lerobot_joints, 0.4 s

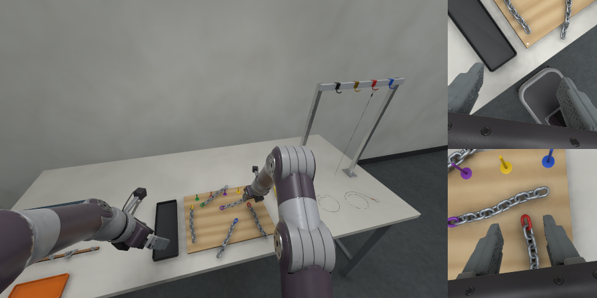R joints 14 46 1 103 51 10 114, 565 -289 81, 43 2 -90, 5 -100 0, 52. L joints -1 -3 6 133 38 31 104, 372 113 245, 29 -32 -90, -72 -70 2, 94. Torso joints 693. Base. Camera 27 -22 774, 79 -20 -58, -24 -97 0
{"right_j1.pos": 14.4, "right_j2.pos": 45.9, "right_j3.pos": 0.8, "right_j4.pos": 102.7, "right_j5.pos": 50.9, "right_j6.pos": 9.6, "right_j7.pos": 114.1, "right_grip.pos": 56, "left_j1.pos": -0.7, "left_j2.pos": -3.0, "left_j3.pos": 6.2, "left_j4.pos": 133.4, "left_j5.pos": 38.3, "left_j6.pos": 31.0, "left_j7.pos": 104.0, "left_grip.pos": 100, "t1.pos": 693.0, "forward.pos": 0.0, "left.pos": 0.0, "turn_left.pos": 0.0}

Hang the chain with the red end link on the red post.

{"right_j1.pos": 13.4, "right_j2.pos": 49.2, "right_j3.pos": 6.5, "right_j4.pos": 95.0, "right_j5.pos": 60.9, "right_j6.pos": 9.8, "right_j7.pos": 101.5, "right_grip.pos": 32, "left_j1.pos": -0.7, "left_j2.pos": -3.1, "left_j3.pos": 6.2, "left_j4.pos": 133.5, "left_j5.pos": 38.3, "left_j6.pos": 31.0, "left_j7.pos": 104.0, "left_grip.pos": 100, "t1.pos": 693.0, "forward.pos": 0.2, "left.pos": 0.2, "turn_left.pos": 0.0}
